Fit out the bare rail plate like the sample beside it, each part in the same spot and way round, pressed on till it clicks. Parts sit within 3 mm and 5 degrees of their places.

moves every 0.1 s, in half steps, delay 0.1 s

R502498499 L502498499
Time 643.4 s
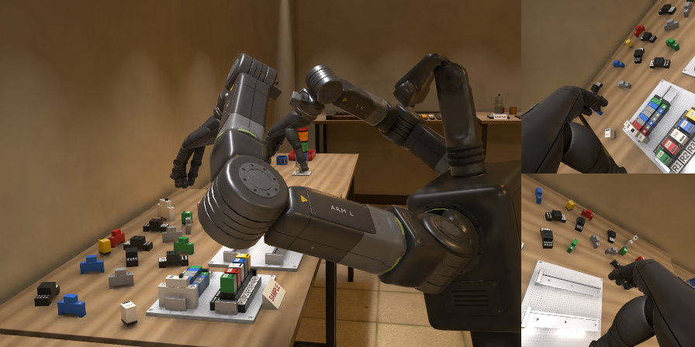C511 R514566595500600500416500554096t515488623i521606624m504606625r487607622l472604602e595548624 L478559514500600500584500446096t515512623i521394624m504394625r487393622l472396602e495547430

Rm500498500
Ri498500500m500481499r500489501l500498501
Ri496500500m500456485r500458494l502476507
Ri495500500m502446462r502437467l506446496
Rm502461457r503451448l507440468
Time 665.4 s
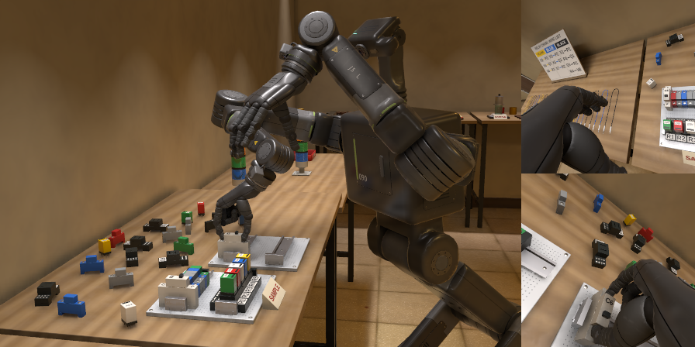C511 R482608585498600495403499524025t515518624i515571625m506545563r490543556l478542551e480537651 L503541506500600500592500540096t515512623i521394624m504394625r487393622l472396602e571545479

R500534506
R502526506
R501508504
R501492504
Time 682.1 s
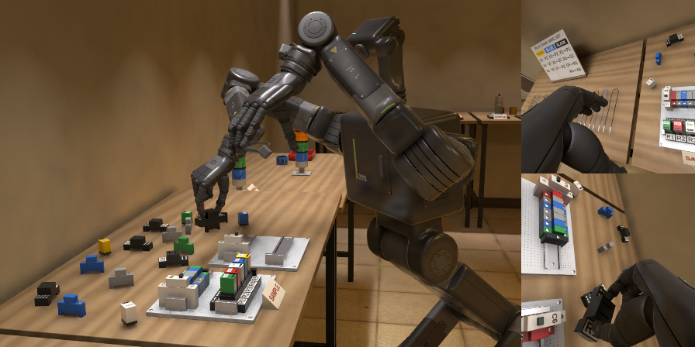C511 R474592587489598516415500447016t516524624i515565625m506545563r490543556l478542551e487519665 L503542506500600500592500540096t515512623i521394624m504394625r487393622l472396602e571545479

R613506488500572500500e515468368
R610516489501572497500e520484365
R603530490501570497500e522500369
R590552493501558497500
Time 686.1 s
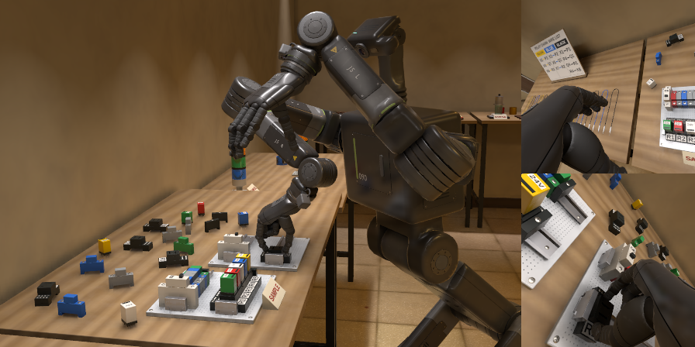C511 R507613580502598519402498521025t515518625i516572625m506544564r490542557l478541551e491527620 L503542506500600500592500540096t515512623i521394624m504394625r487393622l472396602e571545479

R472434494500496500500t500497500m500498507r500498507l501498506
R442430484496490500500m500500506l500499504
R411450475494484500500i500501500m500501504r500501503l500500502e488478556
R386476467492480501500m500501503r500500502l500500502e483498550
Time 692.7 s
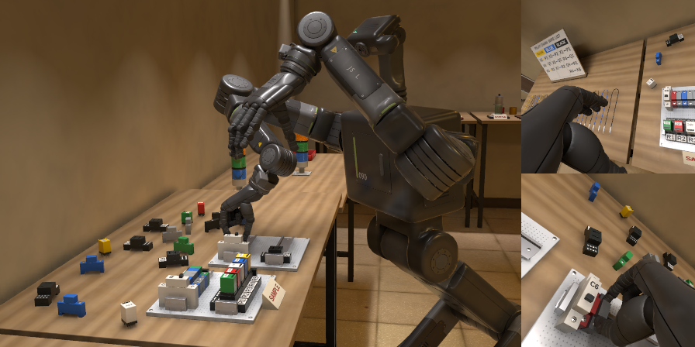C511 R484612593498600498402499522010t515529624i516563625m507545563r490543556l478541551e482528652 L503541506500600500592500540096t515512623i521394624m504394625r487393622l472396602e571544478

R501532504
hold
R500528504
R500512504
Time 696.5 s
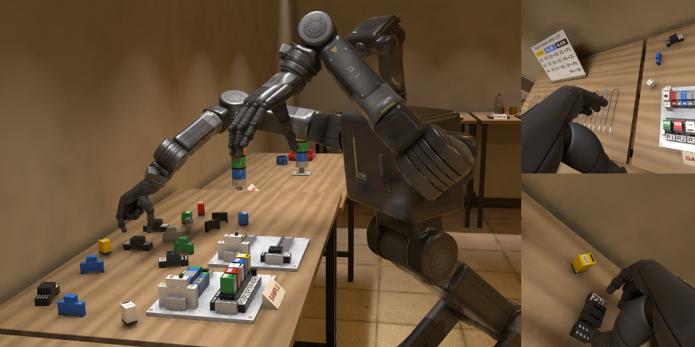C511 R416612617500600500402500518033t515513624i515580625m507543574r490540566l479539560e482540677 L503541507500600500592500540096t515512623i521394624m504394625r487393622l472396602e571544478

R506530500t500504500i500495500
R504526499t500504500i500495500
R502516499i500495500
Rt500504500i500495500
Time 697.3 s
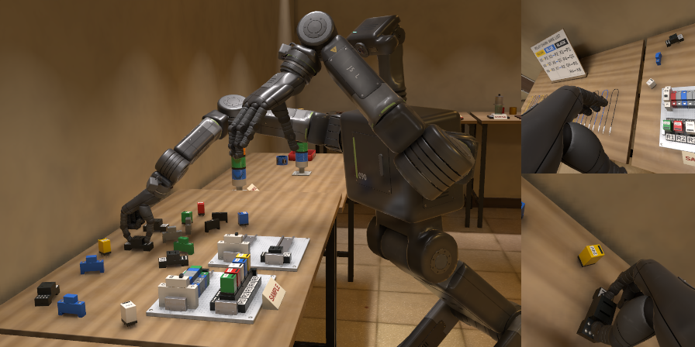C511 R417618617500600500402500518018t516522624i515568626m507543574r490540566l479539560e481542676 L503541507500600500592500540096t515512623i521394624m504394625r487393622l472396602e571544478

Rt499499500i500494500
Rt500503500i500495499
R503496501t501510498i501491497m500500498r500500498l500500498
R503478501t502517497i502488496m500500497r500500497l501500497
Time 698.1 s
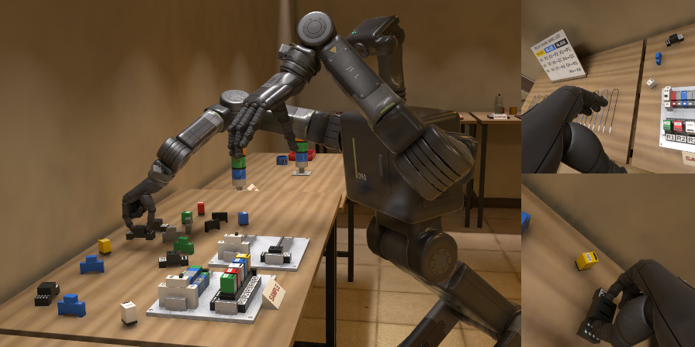C511 R420606616500600500400500508015t515524624i515566626m507543569r490540561l479540555e484536681 L503542506500600500592500540096t515512623i521394624m504394625r487393622l472396602e571545479

R561442485500436500500m500500497r500500497l500500498
R566458483500430500500
R570468481500428500500m500500497r500501497l500501498
R574474480499430498500e524502544
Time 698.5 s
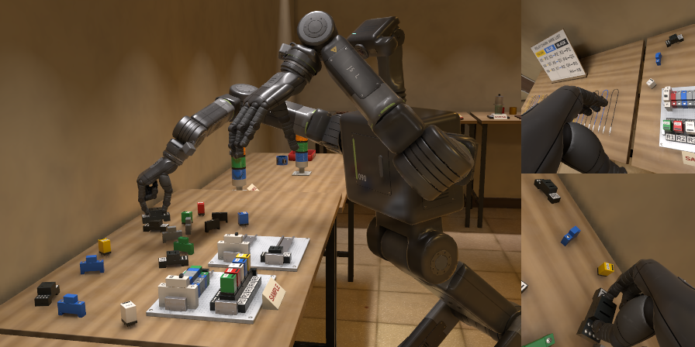C511 R434596612499600501408500461015t515524624i515566626m507544566r491540558l479540553e490535693 L503541507500600500592500540096t515512623i521394624m504394625r487393622l472396602e571545479

R576480479499430498500m500500497l500501498e521502537
R575484477499430498500m500501498r499501499e516508530
R576490479499428498500e511514523
R576492479500428500500e506516515
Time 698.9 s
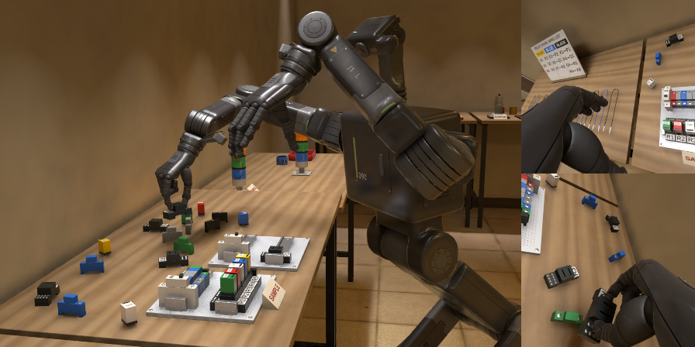C511 R449593608500600501439500421016t515524624i515566626m507544563r490541557l478541551e493537700 L503542507500600500592500540096t515512623i521394624m504394625r487393622l472396602e571545478

R577492478500430500500r500502499l500501500e501516508
R578496480499430498500e499512503
R578498480499428498500
R577498478499428498500
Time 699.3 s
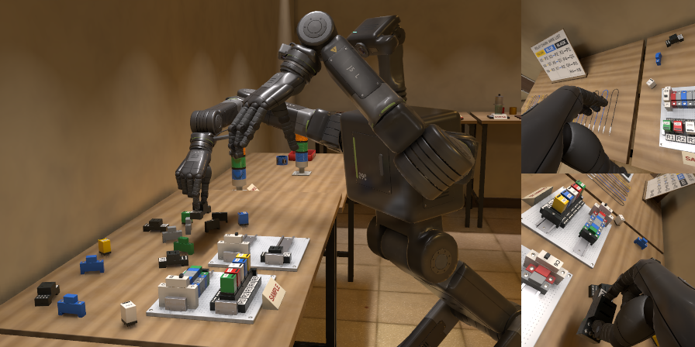C511 R465592604499600500484500401016t515524624i515566626m507544563r490543556l478542551e493539701 L503542507500600500592500540096t515512623i521394624m504394625r487393622l472396602e571545479

R577496478500428500500
R577498478500428500500
R577498478500428500500e477504462
R577500478501428497500e474502454
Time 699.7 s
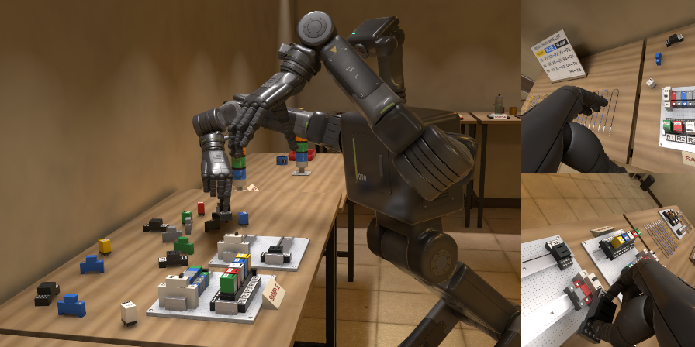C511 R481592599499600500536500407016t515524624i515566626m507544563r490543556l478542551e490542695 L503541507500600500592500540096t515512623i521394624m504394625r487393622l472396602e571545479

R576500479501430497500e473506453
R576506479499430498500e472508444
R574508480500430500500e473506442
R576516481500430500500e472508429
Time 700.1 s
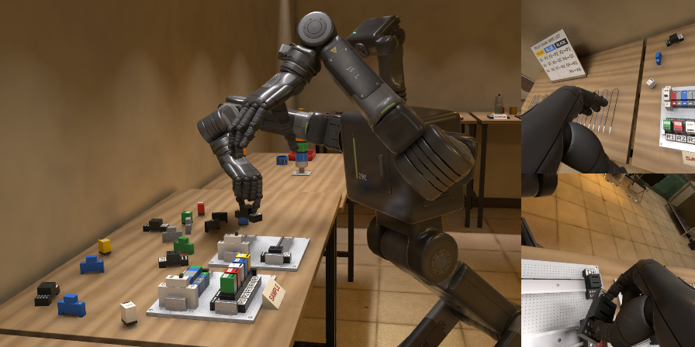C511 R496593595500600500577500436016t515524624i515566626m507544563r490543556l478542551e484542684 L503541507500600500592500540096t515512623i521394624m504394625r487393622l472396602e571544479

R573526482500432500500e474514428
R566546483499440498500e477524430
R554562485499452498500e482530436
R534564493500472500500
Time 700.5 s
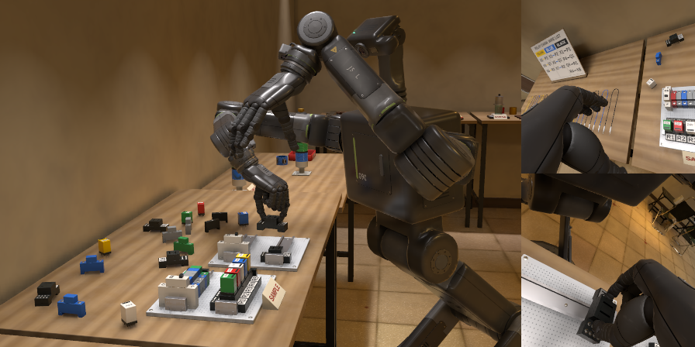C511 R510603591500600500597500474016t515524624i515566626m507544563r490543556l478542551e479547670 L503541506500600500592500540096t515512623i521394624m504394625r487393622l472396602e571545479

R514550499
R503528503
R501508502
hold
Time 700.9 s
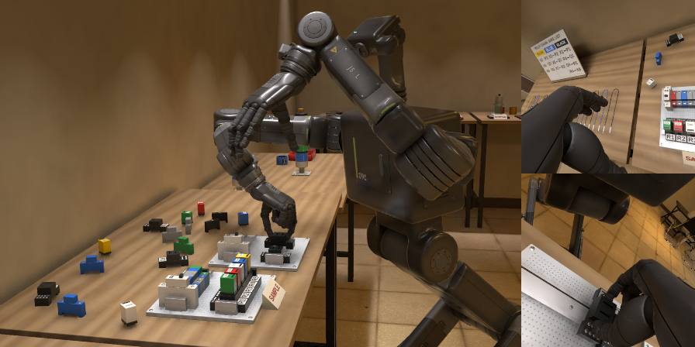C511 R511610591500600500598500479016t515524624i515566626m507544563r490543556l478542551e479550668 L503541506500600500592500540096t515512623i521394624m504394625r487393622l472396602e571545479

hold
R499508492500498500500
R496518484
R496520484
R498518490
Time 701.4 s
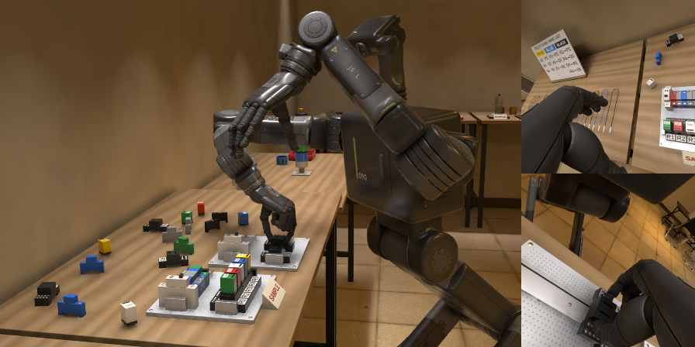C511 R511612589500600500598500479016t515524624i515566626m507544563r490543556l478542551e478552665 L503541506500600500592500540096t515512623i521394624m504394625r487393622l472396602e571545478

R499520498
R501524502
R501524502
R501532502e499510496
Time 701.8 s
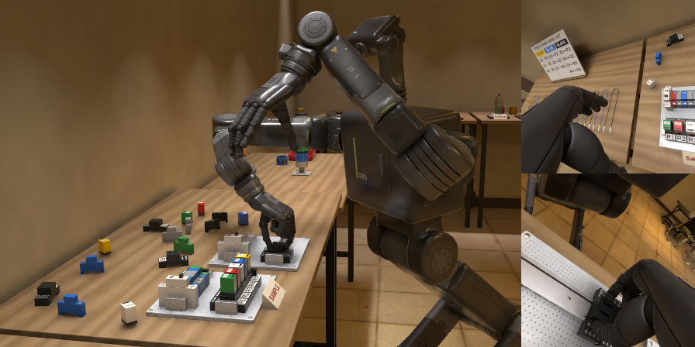C511 R511615588500600500598500479016t515523624i515565625m507544563r490543556l478542551e478554664 L503541507500600500592500540096t515512623i521394624m504394625r487393622l472396602e571544479

hold
R499528503
R499512503
R498496501
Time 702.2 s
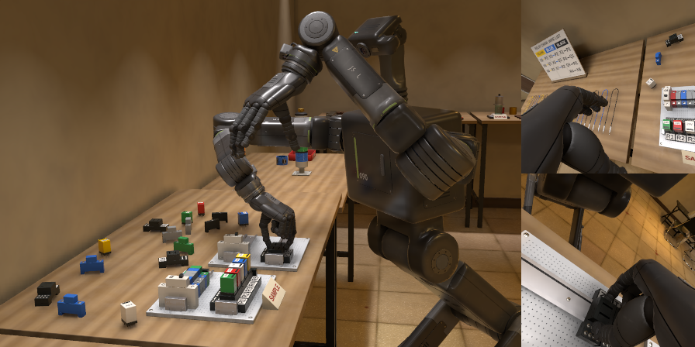C511 R511615587500600500598500479017t516522624i515564625m507544563r490543556l478542551e478553664 L503541507500600500592500540096t515512623i521394624m504394625r487393622l472396602e571545479

R498494501
R501494502
R503494501t500514497
hold
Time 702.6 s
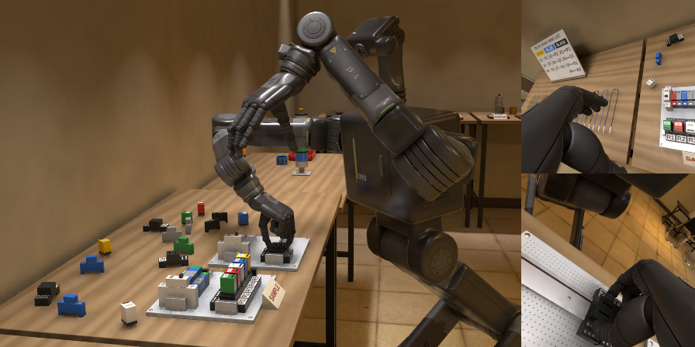C511 R510615588500600500598500480016t516523624i515565626m507544563r490543556l478542551e478553664 L503541506500600500592500540096t515512623i521394624m504394625r487393622l472396602e571545479

Rt500511498i502488497
Rt500504499i501496499
R500498500t500500499i500501500
Rt500499500i500502500
R501500502t500499500i500502500
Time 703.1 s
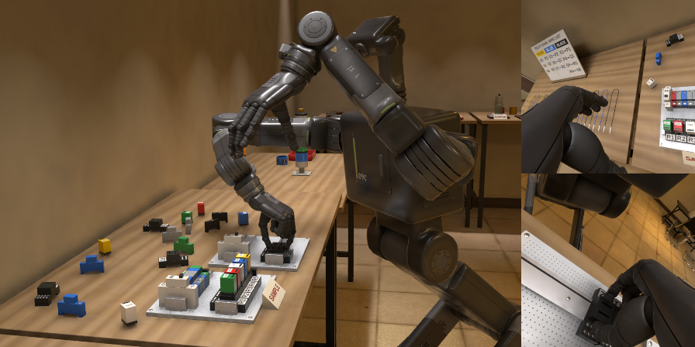C511 R510615587500600500598500479019t516521624i515567626m507544563r490543556l478542551e478553664 L503541506500600500592500540096t515512623i521394624m504394625r487393622l472396602e571545479

R501498502t500498500i500502500
R501492502t500495500i500506500m500500502r500499501l500499501
R499472503t500492500i500511499m500499506r500499502l500500503
R492454501500502500500t500495500m499498507r500498506l500499504
R467442498500514500500t500499500i500505500m499499507r500499504l501498506e504468511
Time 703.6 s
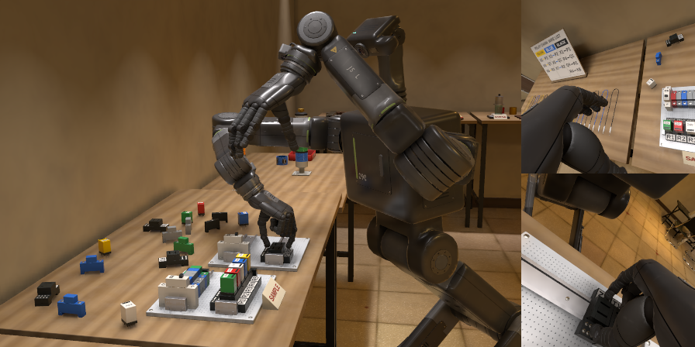C511 R510611587500600500598500479029t516515624i515576625m507544567r490542558l478542553e478551664 L503541506500600500592500540096t515512623i521394624m504394625r487393622l472396602e571545478

R438440496502530499500m500500505r500499507l501498504e506466521
R421452495504548499500m500501503l500500502e507476529
R415472492504562499500t499500500m500501502r500499503l500500502e507484529
R414486493504568499500r500500501
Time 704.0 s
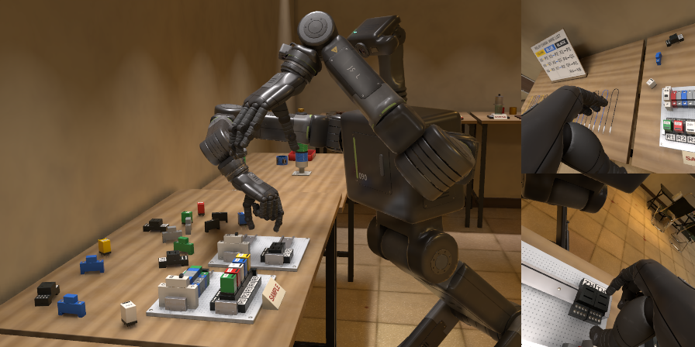C511 R497601586501600502589500455030t516515624i515579626m506543573r490540565l478540558e479546670 L503541506500600500592500540096t515512623i521394624m504394625r487393622l472396602e571544478

R412492494504570499500
R414494493503570497500l501499501
R414496493503570497500e505492519
R414498493503568497500e506488515
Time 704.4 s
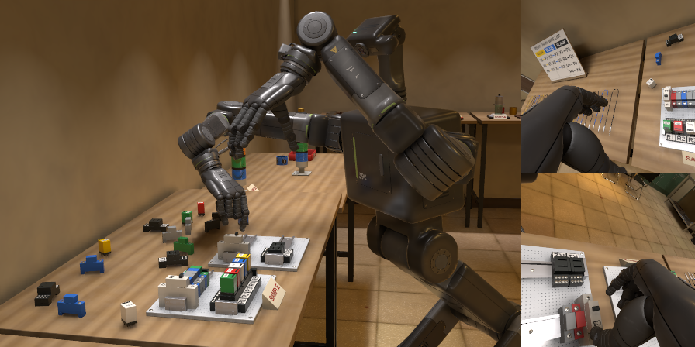C511 R478599584505600503556500417031t515515624i515579626m506544574r490540566l479539560e481545675 L503541506500600500592500540096t515512623i521394624m504394625r487393622l472396602e571545478

R414498493501570497500e505482507
R414498493501570497500
R414500495501568497500
R414500493500568496500
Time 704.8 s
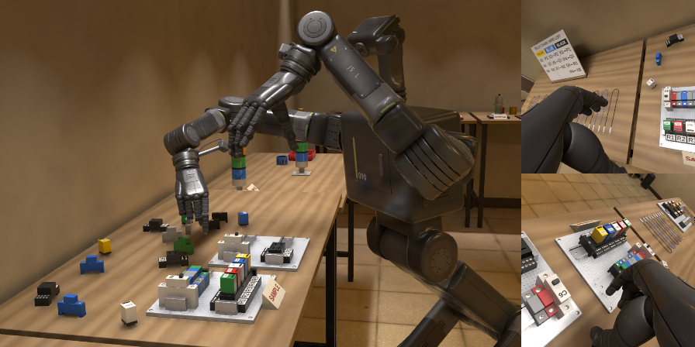C511 R460600582509600501510500400031t515515624i515579626m506544574r490540566l479539560e481542676 L503541507500600500592500540096t515512623i521394624m504394625r487393622l472396602e571544478

R414498493499570496500e500476483
R414500493499570498500e502468478
R416498494499570498500e499466470
R416500494497570499500e500470461
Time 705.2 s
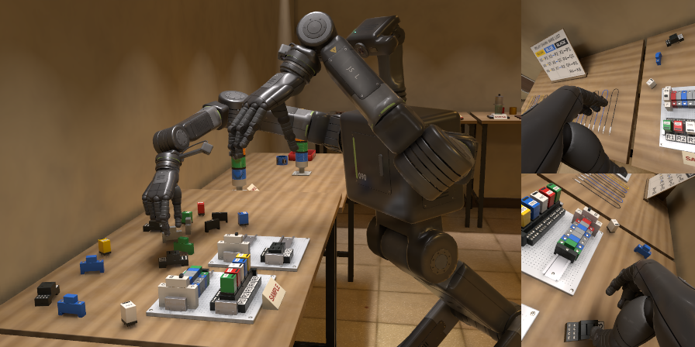C511 R442600580512599496461501408031t515515624i515579626m506544574r490540566l479539560e482536671 L503541506500600500592500540096t515512623i521394624m504394625r487393622l472396602e571544479

R415502492497570499500
R415502492497568499500e494488446
R417504492497570497500e492508447 Le502500499
R418508493497570497500e488526442
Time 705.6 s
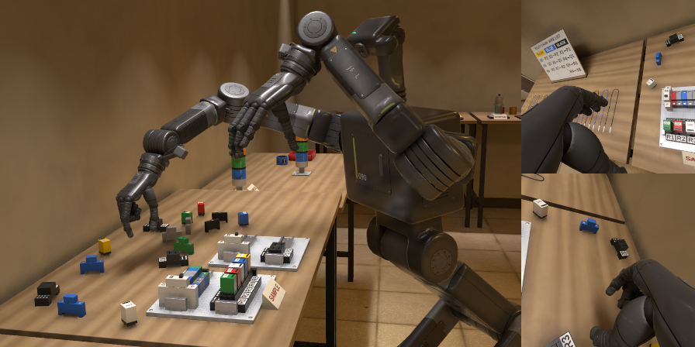C511 R424600578510599488422500438031t515515624i515579626m506544574r490540566l479539560e481534662 L503541506500600500592500540096t515512623i521394624m504394625r487393622l472396602e571544478

R416512494497568499500
R413518491498558501500
R415522490498544501500
R438532494498526501500
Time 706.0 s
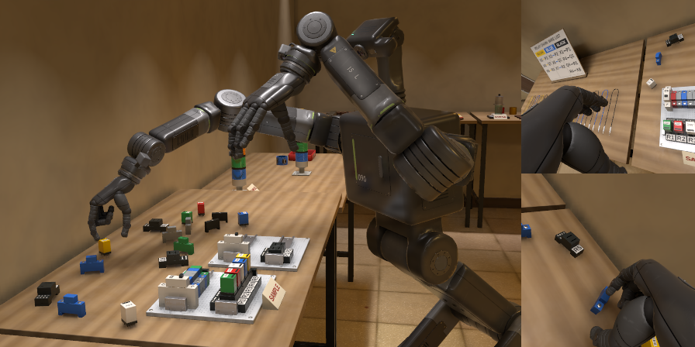C511 R405603577505598482402501478031t515515624i515579626m506544574r490540566l479539560e479542646 L503541506500600500592500540096t515512623i521394624m504394625r487393622l472396602e571545479

R463532497
R485520500
hold
R503498501
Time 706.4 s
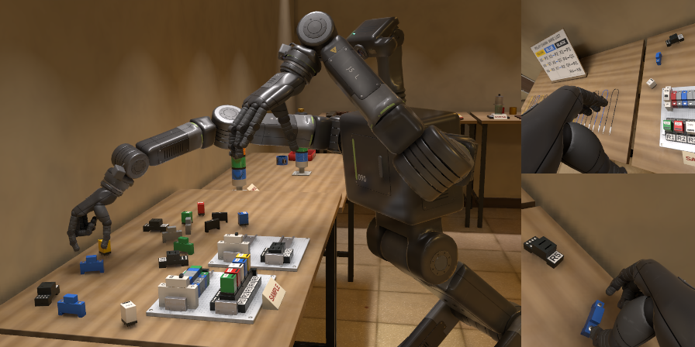C511 R397608576503598481401500486031t515515624i515579626m506544574r490540566l479539560e479548640 L503541506500600500592500540096t515512623i521394624m504394625r487393622l472396602e571545478

R503500501
hold
hold
R505510502t500503500i500497500
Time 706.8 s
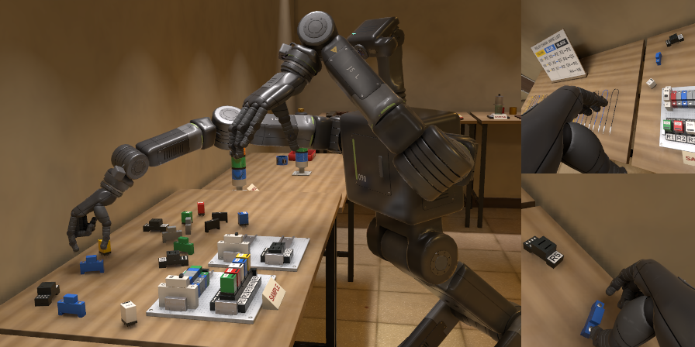C511 R397609576503598481401500486031t515515624i515579626m506544574r490540566l479539560e479548640 L503541506500600500592500540096t515512623i521394624m504394625r487393622l472396602e571545478

R505522502500498500500t500505500i500495500
R505530502i500495500
R503526503t500504500i500494500
R503514501t500503500i500494500
